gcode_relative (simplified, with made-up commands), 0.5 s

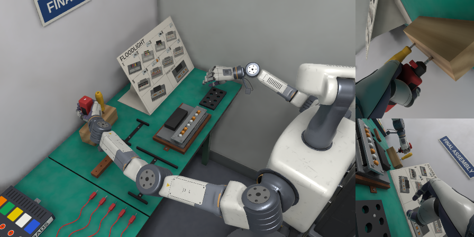R 635 -322 102, 66 17 -73, 40 75 53, 15, tips 15 26 124, 15 68 125, 6 44 74, -10 40 66, -21 39 59. L 912 221 146, 96 26 -9, -24 95 19, 0, tips 15 -37 120, 17 -56 123, 5 -45 120, -12 -48 119, -29 -56 110. Base. Camera -15 653 1068, 45 -52 -72, -75 -66 0

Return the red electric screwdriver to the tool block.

T1 G91 G1 X0.0 Y0.0 Z0.0 A0.0 B0.0 C0.0 S14.4
T2 G91 G1 X-1.7 Y-0.1 Z0.0 A0.0 B0.0 C0.0 S62.8
T2 M100 (thumb) 0.1 41.3 3.0
T2 M100 (index) 0.7 -31.3 2.5
T2 M100 (middle) -0.3 -33.0 4.7
T2 M100 (ring) -0.1 -32.2 3.2
T2 M100 (little) -0.2 -29.7 0.4
